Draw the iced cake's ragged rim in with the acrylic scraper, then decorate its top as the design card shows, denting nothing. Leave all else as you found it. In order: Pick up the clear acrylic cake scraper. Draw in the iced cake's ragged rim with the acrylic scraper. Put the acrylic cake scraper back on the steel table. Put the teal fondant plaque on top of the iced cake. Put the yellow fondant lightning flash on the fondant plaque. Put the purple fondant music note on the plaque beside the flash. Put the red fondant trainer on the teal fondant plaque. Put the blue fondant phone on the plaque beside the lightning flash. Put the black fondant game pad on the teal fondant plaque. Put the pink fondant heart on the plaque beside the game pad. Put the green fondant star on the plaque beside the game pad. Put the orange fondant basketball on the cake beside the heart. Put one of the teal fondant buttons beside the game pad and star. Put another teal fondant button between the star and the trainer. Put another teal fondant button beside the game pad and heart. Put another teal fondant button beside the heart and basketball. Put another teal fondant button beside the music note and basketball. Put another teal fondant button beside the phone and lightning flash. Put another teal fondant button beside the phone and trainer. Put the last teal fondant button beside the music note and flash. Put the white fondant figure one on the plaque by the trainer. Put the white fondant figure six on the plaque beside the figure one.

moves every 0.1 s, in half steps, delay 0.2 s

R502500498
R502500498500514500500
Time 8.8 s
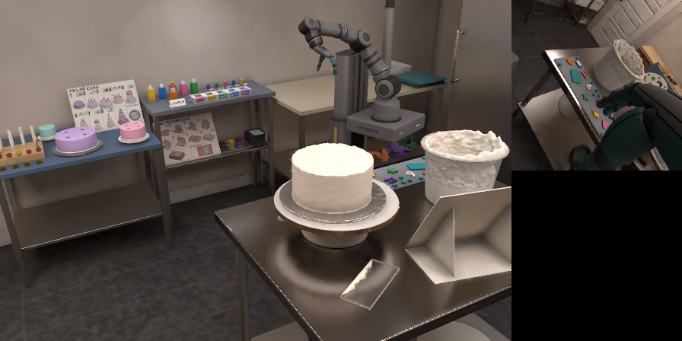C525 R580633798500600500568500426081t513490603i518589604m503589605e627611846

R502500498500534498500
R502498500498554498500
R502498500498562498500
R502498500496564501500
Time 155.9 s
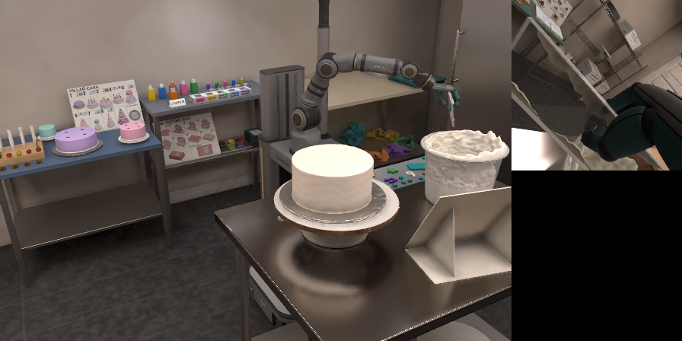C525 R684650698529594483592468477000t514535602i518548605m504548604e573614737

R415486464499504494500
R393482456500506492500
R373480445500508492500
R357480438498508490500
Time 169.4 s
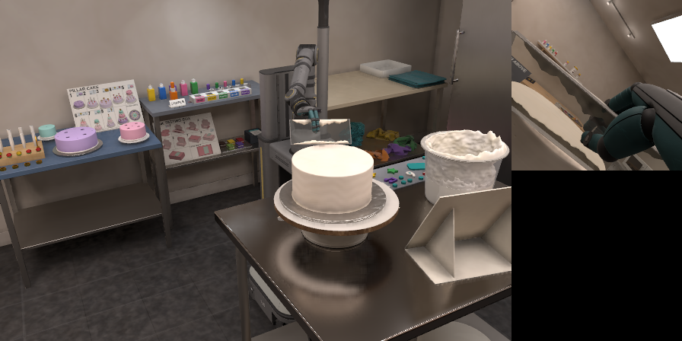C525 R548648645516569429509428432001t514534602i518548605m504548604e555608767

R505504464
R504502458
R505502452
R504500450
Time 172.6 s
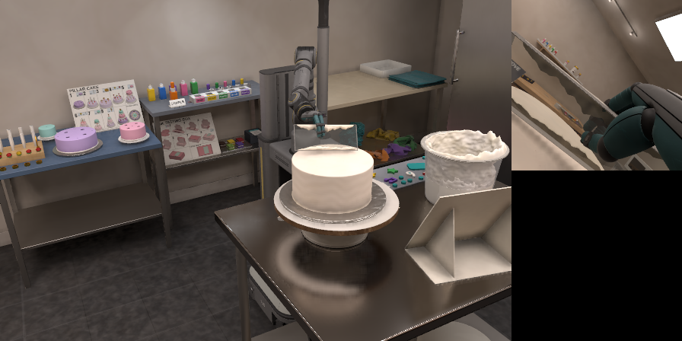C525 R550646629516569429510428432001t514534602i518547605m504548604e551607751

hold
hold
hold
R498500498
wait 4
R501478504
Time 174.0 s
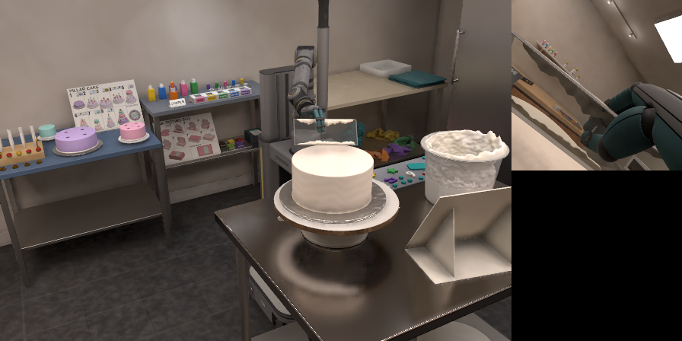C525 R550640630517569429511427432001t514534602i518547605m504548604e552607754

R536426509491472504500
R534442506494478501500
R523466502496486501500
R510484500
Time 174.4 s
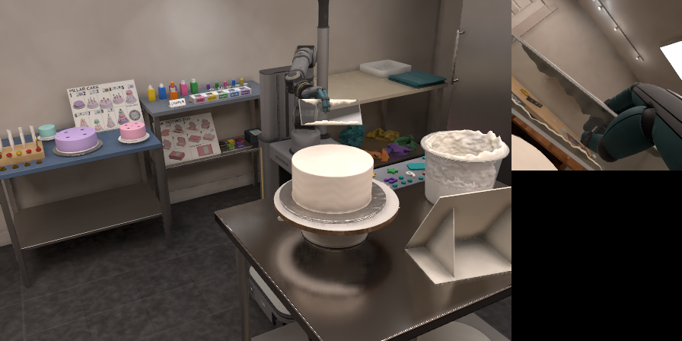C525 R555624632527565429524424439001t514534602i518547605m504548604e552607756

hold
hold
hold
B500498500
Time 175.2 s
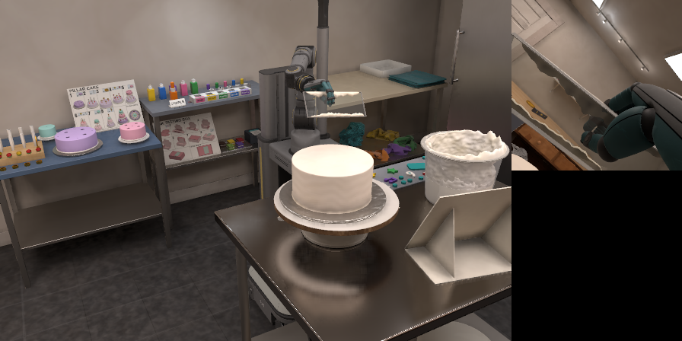C525 R557619632531564430528423442001t514534602i518547605m504548604e551607755

B495454500
R498500498 B495447500
B494440500
B494434501
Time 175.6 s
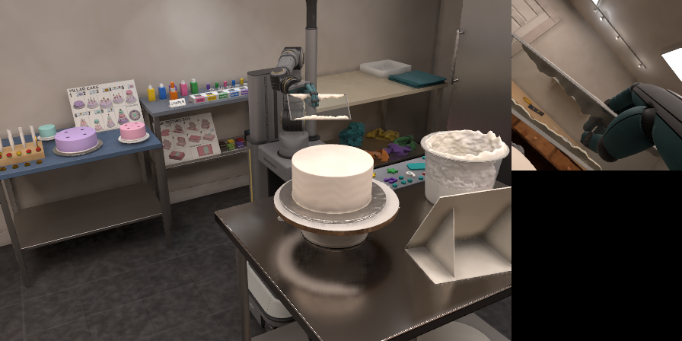C525 R542619627531564430528423442001t514534602i518547605m504548604e538607750

B493430501
B493427500
B492425500
B492424500
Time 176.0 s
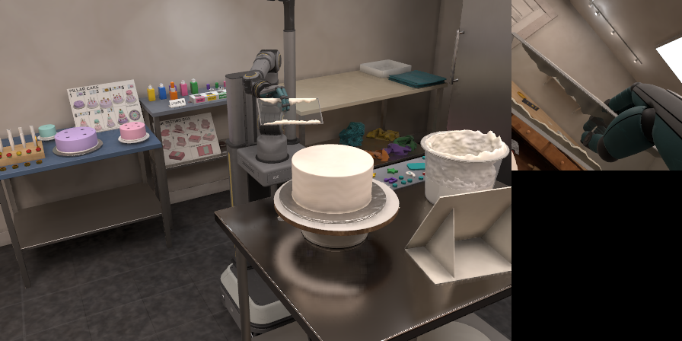C525 R517620619532564430528423442001t514534602i518547605m504548604e514607742

B492425500
B492427500
B493431501
B494436501
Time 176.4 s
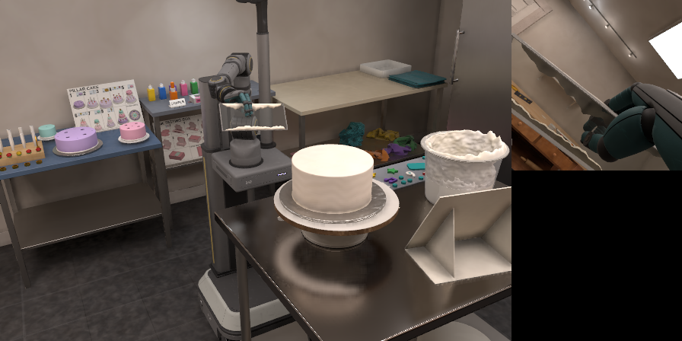C525 R488620609532564430528423442001t514534602i518547605m504548604e485607733

B494442500
B494448500
B495456500
B497465500
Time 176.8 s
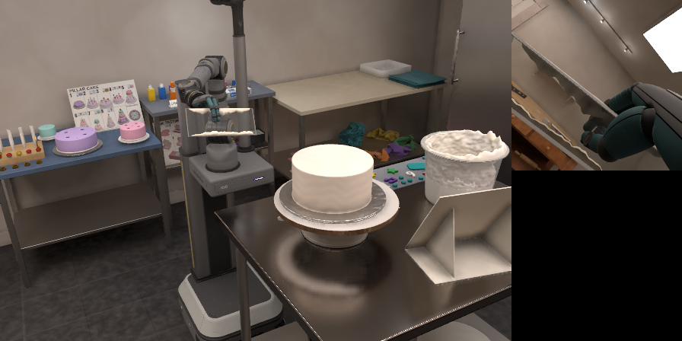C525 R464620601532564430528423442001t514534602i518547605m504548604e460607725

B498475500
B499485500
B499494501
B500496504
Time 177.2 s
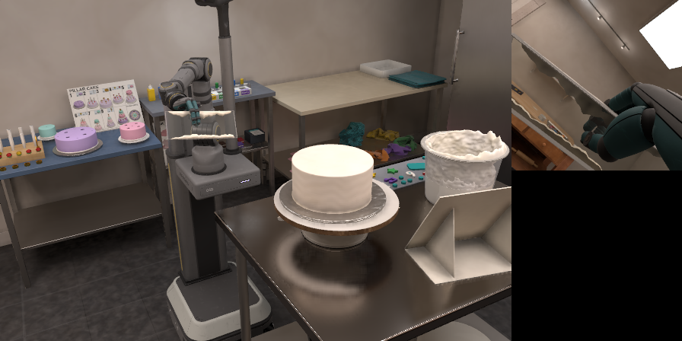C525 R452620597532564430528423442001t514534602i518547605m504548604e446607720

B500493511
B500486519
B500481526
B501475533
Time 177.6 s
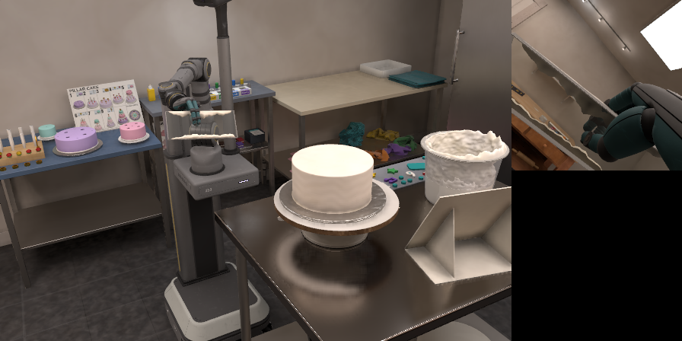C525 R453620597533564431529423443001t514534602i518547605m504548604e444607719

B501471540
B501466547
B501461554
B502456560
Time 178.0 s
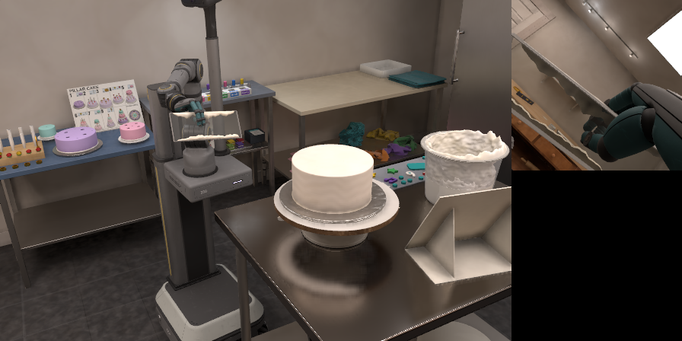C525 R457620594539564434534423446001t514534602i518547605m504548604e437607715

B503452565
B503449570
B503445575
B504442580
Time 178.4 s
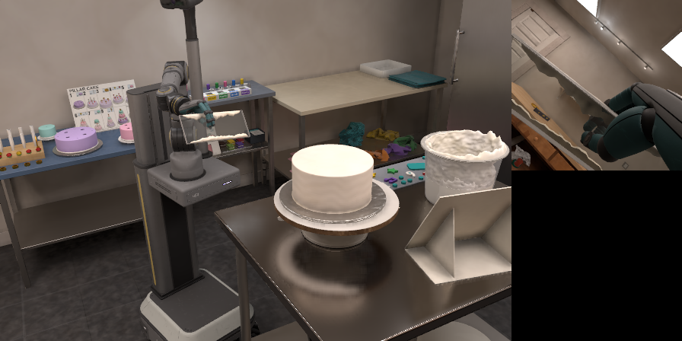C525 R464620591550564442543423452001t514534602i518547605m504548604e425607707

B505439583
B505438586
B504436589
B505434591
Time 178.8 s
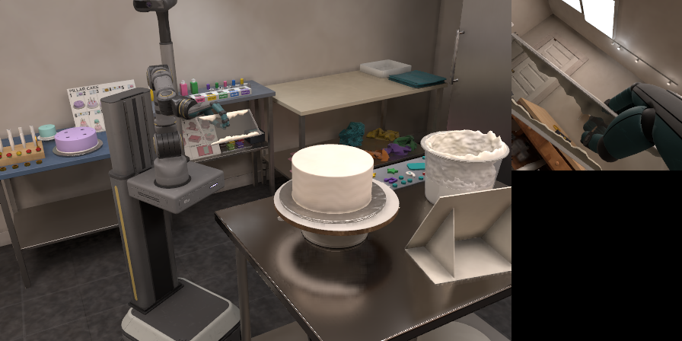C525 R475620588562564454552423463001t514534602i518547605m504548604e411607694

B505433592
B505433592
B505433592
B505433592
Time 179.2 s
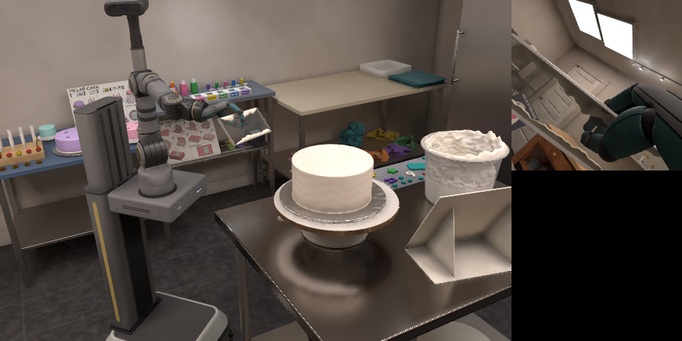C525 R488620588571564471560423477001t514534602i518547605m504548604e400607675

B505434591
B505435589
B505437586
B504439583
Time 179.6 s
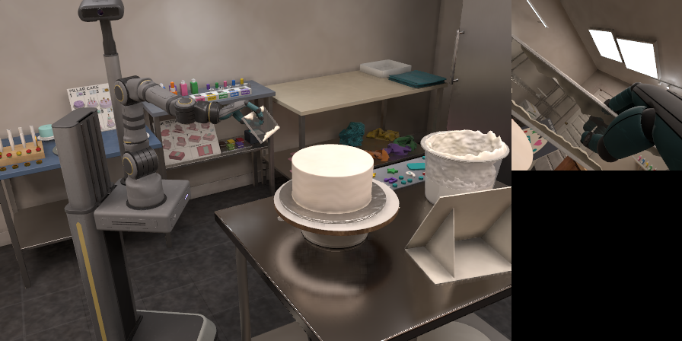C525 R500620592576564490564423493001t514534602i518547605m504548604e393607653

B504442579
B504445575
B503449571
B502453566
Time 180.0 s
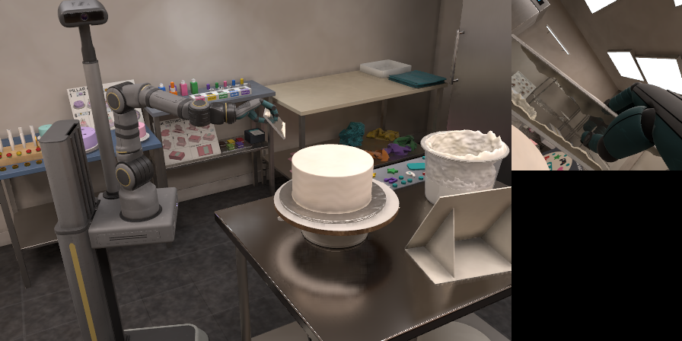C525 R511619597576564508564423508001t514534602i518547605m504548604e392607632

B502457560
B502461554
B502465547
B501470541
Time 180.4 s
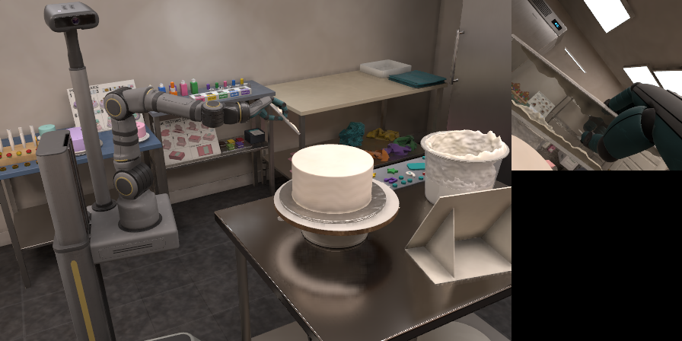C525 R518620603574564521561423519001t514534602i518547605m504548604e395607616

B501475534
B500481527
B500486519
B500492511
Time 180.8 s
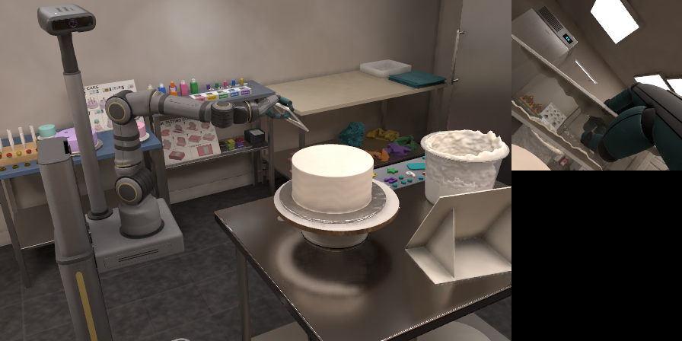C525 R522620607571564529559423525001t514534602i518547605m504548604e398607606

hold
hold
hold
hold
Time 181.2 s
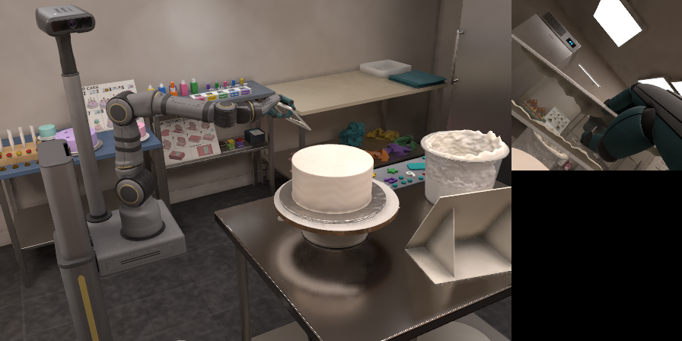C525 R522620609570564531558423527001t514534602i518547605m504548604e400607603

hold
B501497500
B502489500
B505478501
B507467501
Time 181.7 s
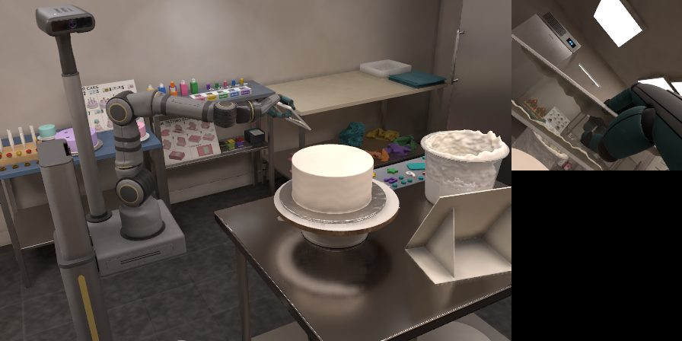C525 R522619609570564531558423527001t514534602i518547605m504548604e400607603

B509457501
B511448502
B513441502
B514435502
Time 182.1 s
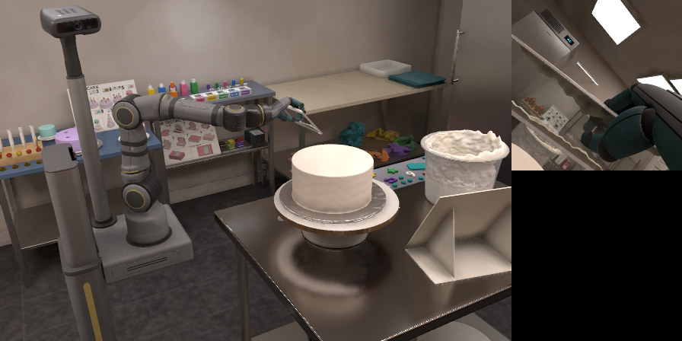C525 R531620597570564531558423527001t514534602i518547605m504548604e407607593

B515430502
B515428502
B516427502
B515429502
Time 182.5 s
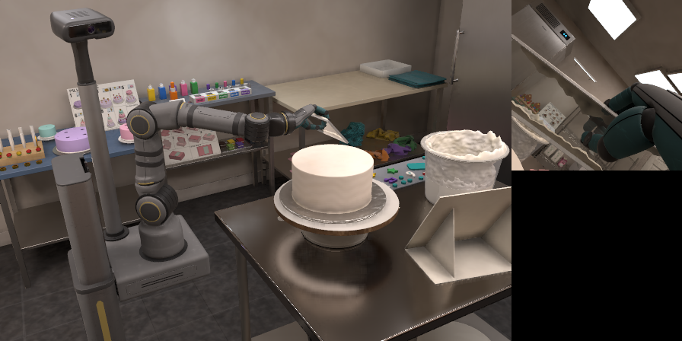C525 R547620576570564532558423528001t514534602i518547605m504548604e422607572

B515431502
B514436502
B513442502
B511450502
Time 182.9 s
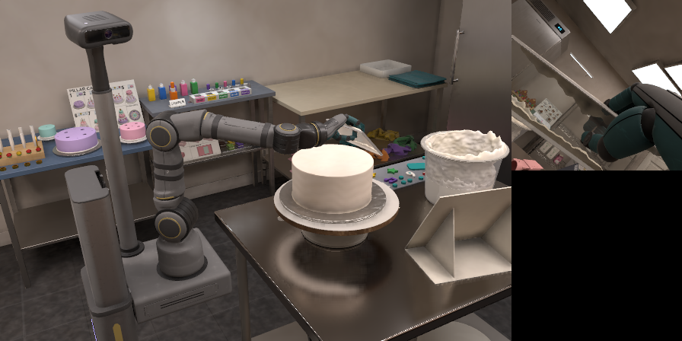C525 R564620554570564532558423528001t514534602i518547605m504548604e439607549

B509458501
B507468501
B504479501
hold
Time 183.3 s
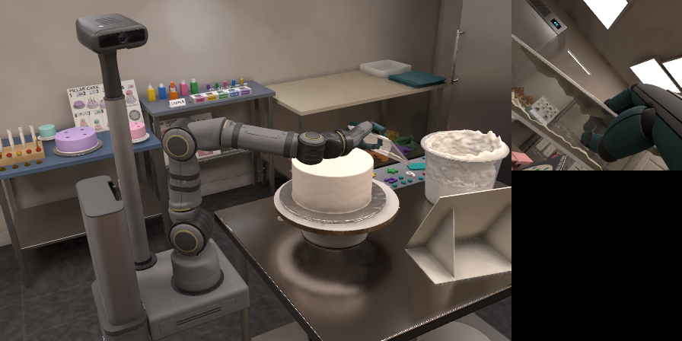C525 R576620538570564532558423528001t514534602i518547605m504548604e452607532

hold
hold
hold
hold
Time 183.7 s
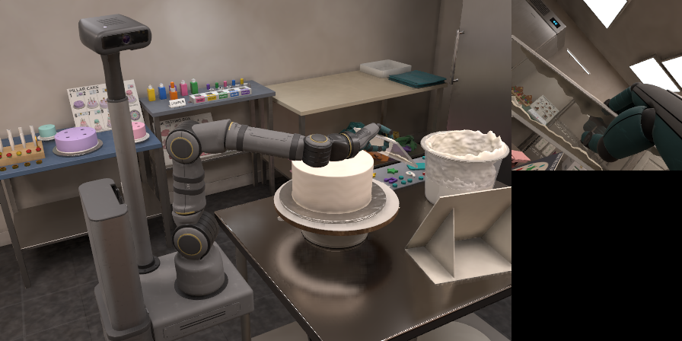C525 R577620536570564532558423528001t514534602i518547605m504548604e455607528

hold
hold
R502502500
R502514500e500514500
R502532500e500532500
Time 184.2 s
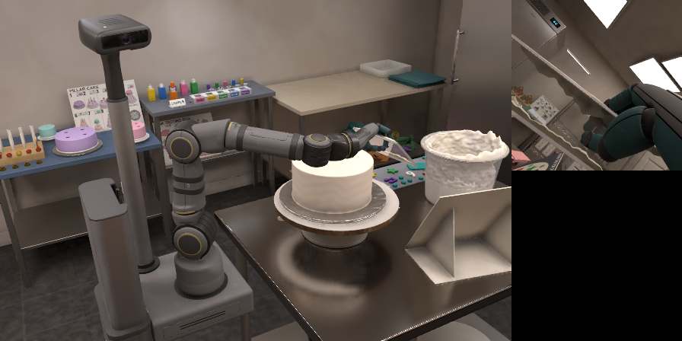C525 R577620536570564532558423528001t514534602i518547605m504548604e455607528

R500550500e500548500
R500562500e500552500
R500560500e500552500
R502554500e500552500
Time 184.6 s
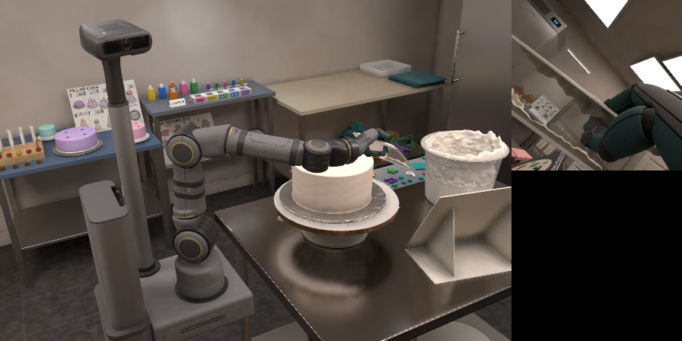C525 R578624536570564532558423528001t514534602i518547605m504548604e455612528

R502550500e500552500
R502546500e500552500
R500538500e498552500
hold
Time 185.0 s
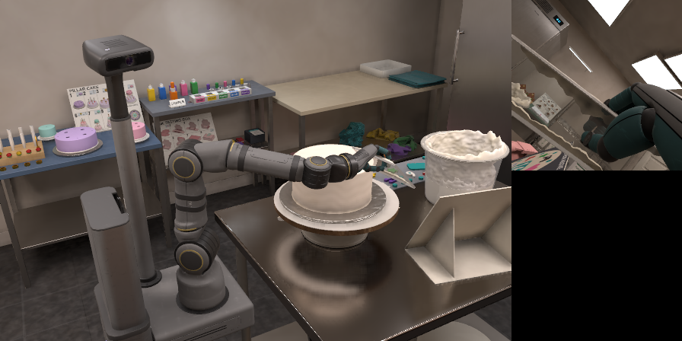C525 R577635536570564532558423528001t514534602i518547605m504548604e455621528

hold
hold
hold
hold
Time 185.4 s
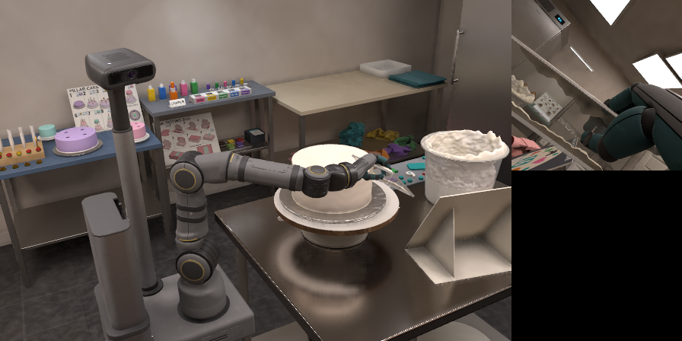C525 R577640536570564532558423528001t514534602i518547605m504548604e455628528

hold
R507522493500498500500
R511546486498498500500
R519580474498494502500
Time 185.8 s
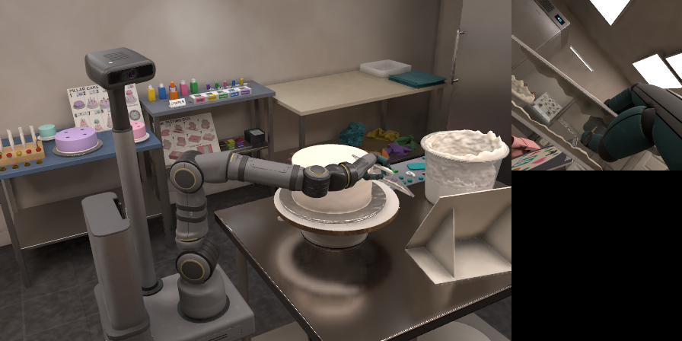C525 R577640536570564532558423528001t514534602i518547605m504548604e455627528

R526600468497492505500
R540620464497490507500
R552628461497490507500
R564632461497492507500
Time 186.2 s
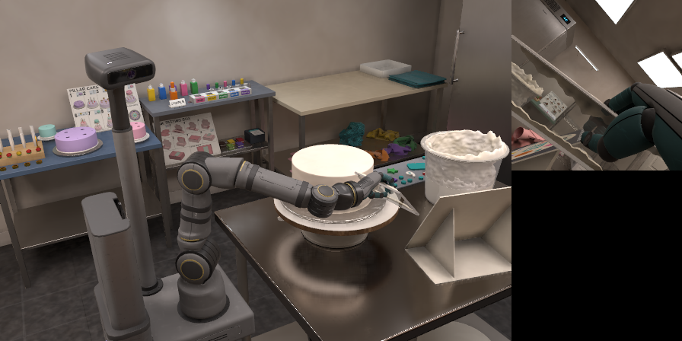C525 R581654532567566534558425531001t514534602i518547605m504548604e460628526

R568630464497492507500
R565628469496490509500
R554626473498490509500
R535618479498492509500
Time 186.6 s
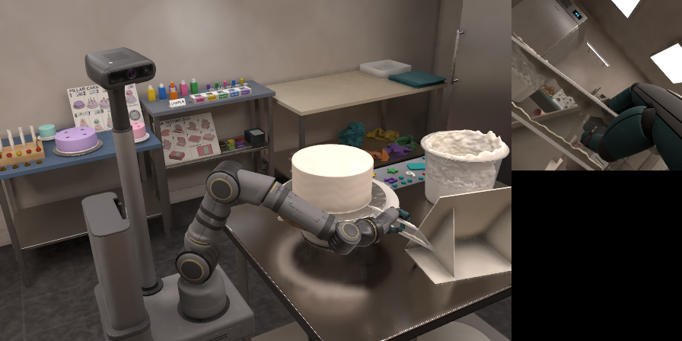C525 R591677525562569537559428536001t514534602i518547605m504548604e478632521

R520606486499494506500
R507584493
R501568496501500504500
R498556498
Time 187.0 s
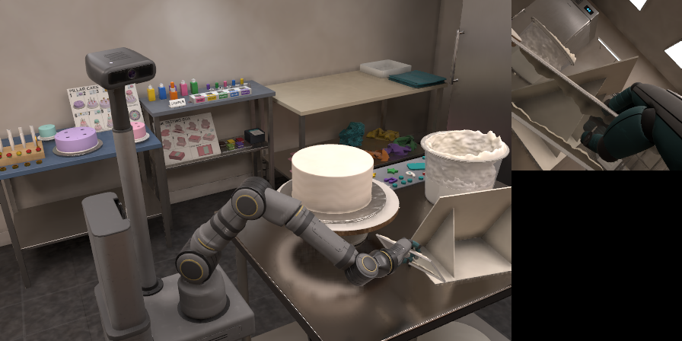C525 R597698522557572539560431540001t514534602i518547605m504548604e493642516

R498550500
R500544500
R498538498
R493534493
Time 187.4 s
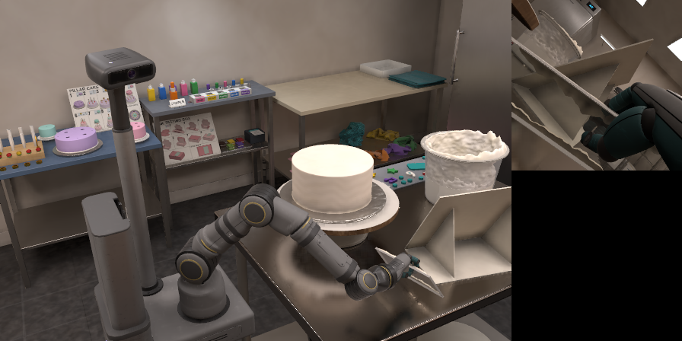C525 R597708521556573539561432540001t514534602i518547605m504548604e497646514

R484534489
R481534485
R481530487
R488520492
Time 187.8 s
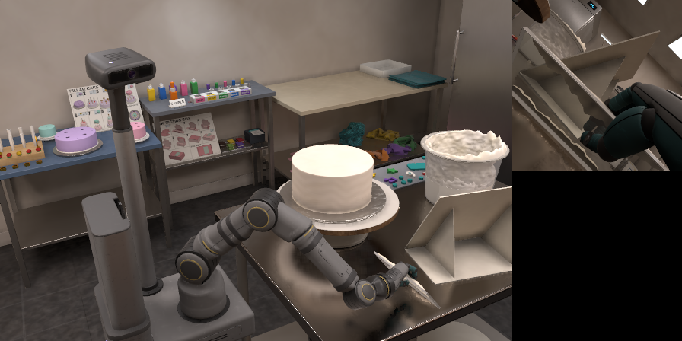C525 R596715520556573539561432540001t514534602i518548605m504547604e499648513

Rt500512495
Rt499513494
Ri500493497m500497499
Rt498514494
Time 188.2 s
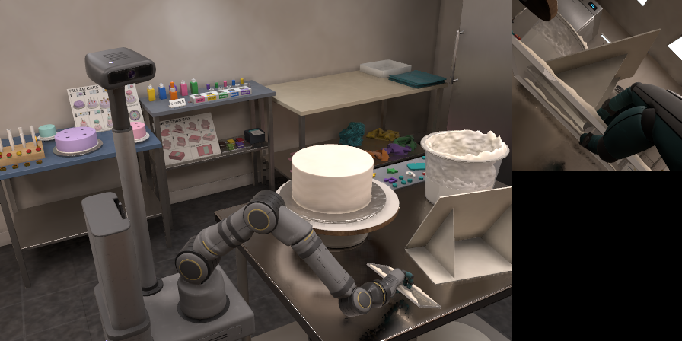C525 R594718519556573539561431540002t514532603i518547605m504547603e500649511

Rt495501500i500505500m500506500
Ri498509500m501510498
Rt495501499i497509499
Rt498501499i496509499m501510498
Rt501501500i500510500m500509501
R500500500t504500500i502506500m500505501
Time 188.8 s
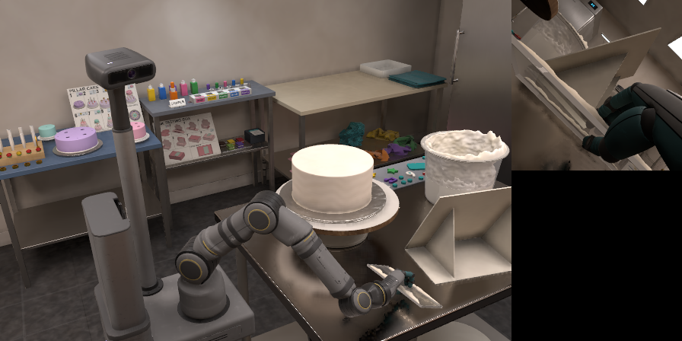C525 R593718519556573539561432540010t509532603i516554604m504555602e500649511

Rt506500500i502502500
Rt507500500i501499500
Rt507500500
hold
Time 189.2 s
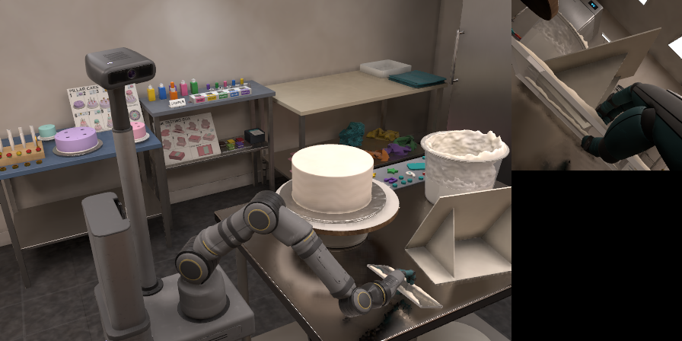C525 R593718519556573539561432540018t512532603i517562604m504563602e500649511

Rt501501500
Rt497501500
Rt493502499
Rt491502499
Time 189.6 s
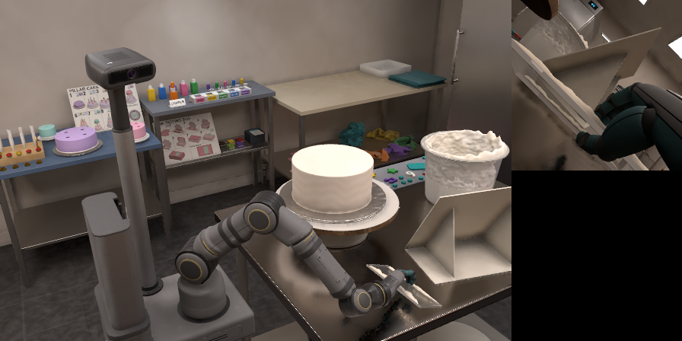C525 R593718519556573539561432540018t518531603i517561604m504562602e500649511

Rt491502499
Rt494502499
R498500498t498501499
R495504497t504500500
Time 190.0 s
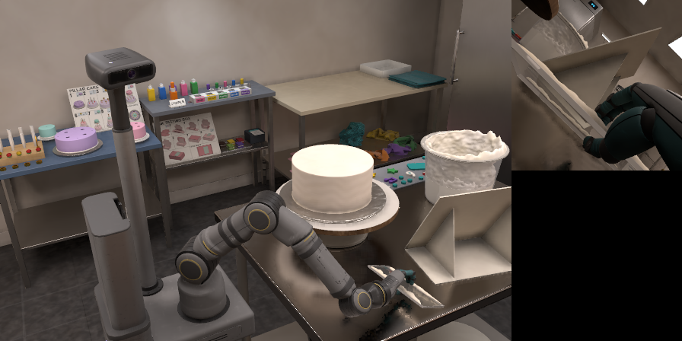C525 R593718519556573539561432540017t508532603i517561604m504562602e500649511

R488508492t508499501
R484512489t511499501
R478510484t511499500
R474508481t508500500
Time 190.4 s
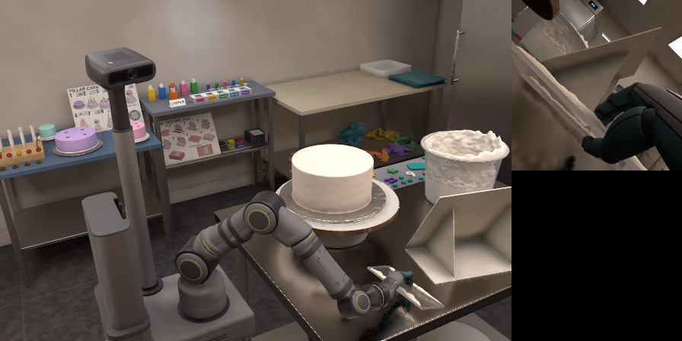C525 R592719518556573539561432540018t512532603i517561604m504562602e500649511

R469504478t503501500
R467500478t496501500
R467496478t490502499
R469492479t486502499
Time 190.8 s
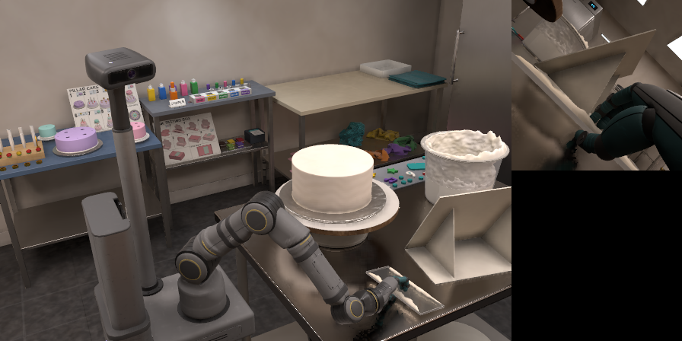C525 R587721514556573539561432540018t521531603i517561604m504562602e499649510

R476480482t492501499i501500501m499500501
R481468487t499500500m499499502
R488452492t504499501
R493446495m500499502
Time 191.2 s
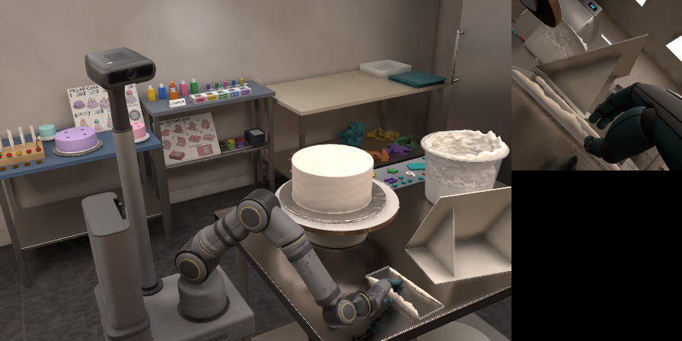C525 R582718511556573539561432540017t509533602i517562605m504562603e496647509

R495458497t503500500
hold
R500494500
hold
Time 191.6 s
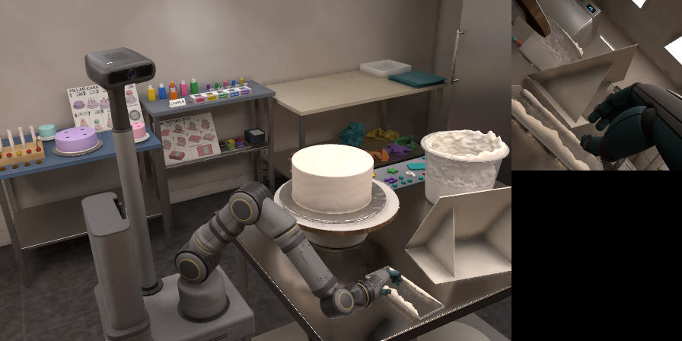C525 R581710510556573539561432540017t513532603i518561605m504562605e492642510

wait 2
Rt500495502i500505500m500501500
Rt499477504i500521499m500513500
Rt498457500i500534494m500530496
Rt498447488i500539486m500542488
Rt499457484m500536486
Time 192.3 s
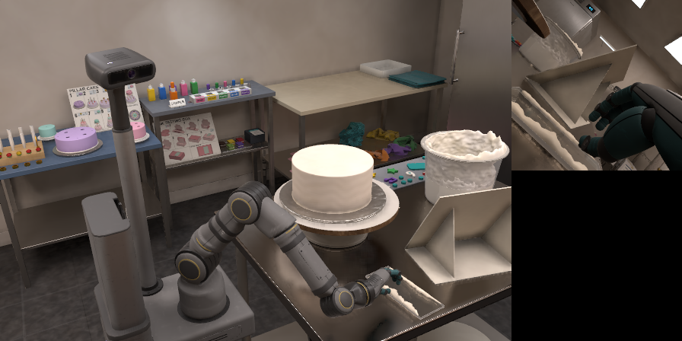C525 R581710510556573539561432540027t513526605i518568605m504564606e491642511

Rt499475485i500517489
Rt501489491m500509494
hold
R502498500t501500500i500500501m500498502
